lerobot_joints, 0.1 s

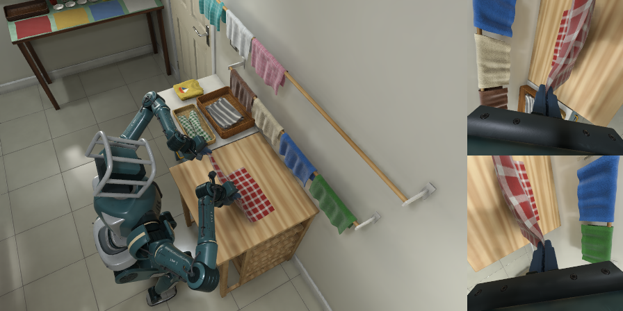R joints 150 56 -117 128 90 -75 -20, 433 -214 318, 67 -1 -74, 74 -1 67, 2. L joints 118 27 -81 118 79 -97 -1, 431 51 317, 68 -1 -74, -74 1 -68, 2. Torso joints 298. Base. Camera 66 -754 1510, 31 50 -81, 87 -49 3
{"right_j1.pos": 150.1, "right_j2.pos": 55.9, "right_j3.pos": -117.1, "right_j4.pos": 128.0, "right_j5.pos": 90.5, "right_j6.pos": -75.1, "right_j7.pos": -19.9, "right_grip.pos": 2, "left_j1.pos": 118.1, "left_j2.pos": 26.8, "left_j3.pos": -81.5, "left_j4.pos": 118.5, "left_j5.pos": 79.5, "left_j6.pos": -97.0, "left_j7.pos": -0.7, "left_grip.pos": 2, "t1.pos": 298.0, "forward.pos": 0.0, "left.pos": 0.0, "turn_left.pos": 0.0}

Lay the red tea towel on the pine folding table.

{"right_j1.pos": 150.2, "right_j2.pos": 56.9, "right_j3.pos": -116.5, "right_j4.pos": 130.3, "right_j5.pos": 94.6, "right_j6.pos": -77.4, "right_j7.pos": -19.6, "right_grip.pos": 3, "left_j1.pos": 117.1, "left_j2.pos": 26.8, "left_j3.pos": -80.4, "left_j4.pos": 120.9, "left_j5.pos": 83.4, "left_j6.pos": -98.1, "left_j7.pos": 2.0, "left_grip.pos": 3, "t1.pos": 297.9, "forward.pos": 0.0, "left.pos": 0.0, "turn_left.pos": 0.0}
